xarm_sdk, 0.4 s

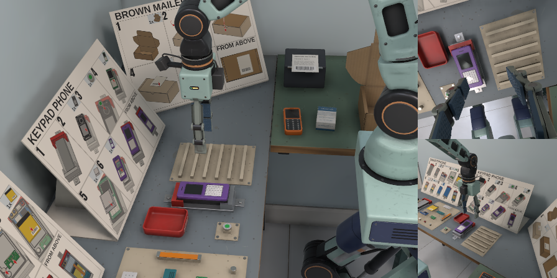R 441 -28 155, 0 -1 -100, 0 -100 1, 70. Camera 242 895 870, 16 -78 -61, -99 -16 -5
arm.set_servo_cartesian([441.0, -28.2, 155.0, 179.6, 0.2, -0.1])
arm.set_gripper_position(432)

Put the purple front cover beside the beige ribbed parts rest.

arm.set_servo_cartesian([451.1, 7.3, 118.2, 179.7, 0.3, -0.1])
